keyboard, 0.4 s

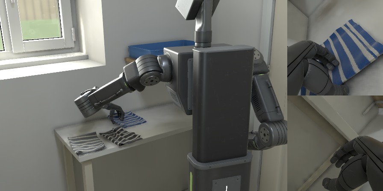R 350 708 1469, -17 82 55, -24 -57 79, 30, tips 13 18 104, 17 61 105, 3 60 105, -10 61 102, -23 63 92. L -160 604 1567, 9 99 6, -82 11 -56, 38, tips 13 -14 105, 18 -65 105, 3 -65 105, -11 -66 103, -23 -67 92. Base. Camera 1420, -1 29 96, 100 3 0

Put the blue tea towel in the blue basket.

L> f2 x1
